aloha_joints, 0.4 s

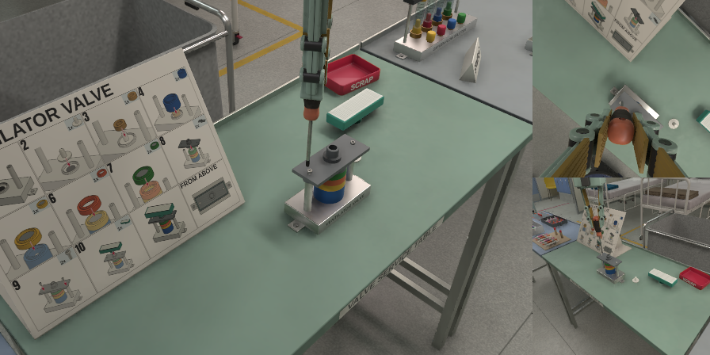R joints -31 45 64 0 70 -2, 842 494 295, 0 0 -100, 55 -83 0, 31. Torso joints 156. Camera 379 1066 736, 53 -54 -66, -71 -70 0
[-0.547, 0.790, 1.124, -0.002, 1.230, -0.036, 0.17, 0.156]

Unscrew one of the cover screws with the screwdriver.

[-0.548, 0.785, 1.136, 0.000, 1.217, 0.650, 0.00, 0.156]
